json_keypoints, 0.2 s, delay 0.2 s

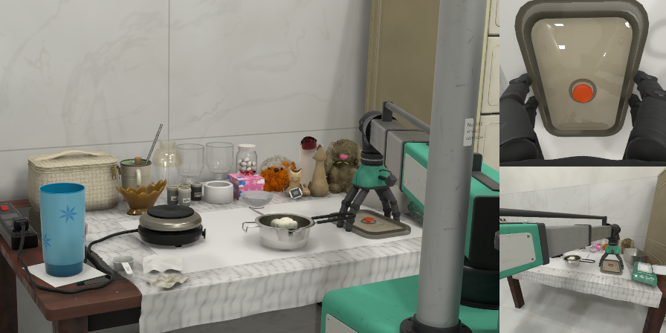R 779 -351 13, 0 0 -100, -1 100 0, 126, tips 18 -74 146, 18 74 146, -18 74 146, -18 -74 146. Camera -729 813 552, 86 -47 -21, -47 -88 3
{"arm": {"points": [779.7, -350.9, 132.8, 780.3, -424.1, 12.9, 778.3, -278.0, 12.7], "thumb": [18.4, -74.4, 146.0], "index": [18.4, 74.5, 145.6], "middle": [-18.4, 74.3, 145.8], "ring": [-18.4, -74.5, 145.6]}}

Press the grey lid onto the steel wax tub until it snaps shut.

{"arm": {"points": [779.7, -351.1, 138.2, 780.3, -420.1, 18.1, 778.4, -281.9, 18.3], "thumb": [18.4, -38.2, 151.8], "index": [18.4, 20.4, 150.1], "middle": [-18.4, 20.7, 150.3], "ring": [-18.4, -20.5, 150.1]}}
